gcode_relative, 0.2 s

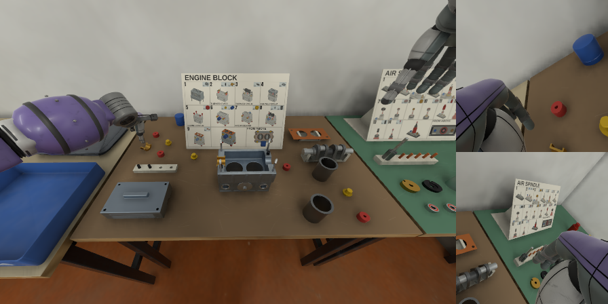R 469 -335 1144, 0 0 -100, 50 -87 0, 96, tips 15 -12 123, 21 106 124, 4 106 125, -12 107 122. L 670 349 875, 7 16 -98, -93 -35 -12, 26, tips 15 -19 124, 15 -75 125, 6 -44 74, -10 -41 66. Base. Head 0 45. Camera 182 0 1266, 71 0 -71, 0 -100 0

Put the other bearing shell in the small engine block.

T2 G91 G1 X1.8 Y-0.4 Z1.5 A-1.8 B0.1 C7.7 S25.5
